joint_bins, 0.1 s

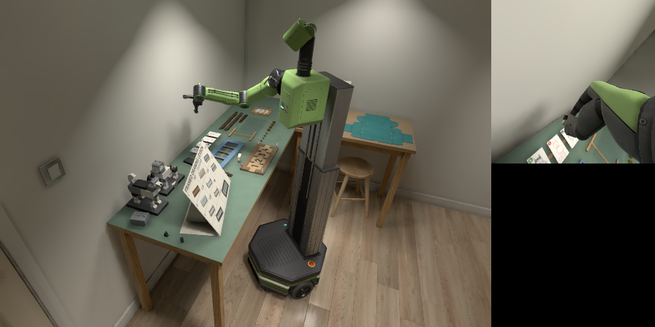R joints 17 51 94 -113 89, 431 -581 275, 3 -20 -98, -24 -95 19, 9, tips 15 30 124, 16 63 126, 7 45 63, -10 43 56. Torso joints 820. Base. Camera 789 1153 1072, -31 -76 -57, -93 36 2

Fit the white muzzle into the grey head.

128 128 128 128 128 0 128 128 128 128 128 128 128 128 128 128 128 128 128 124 128 141
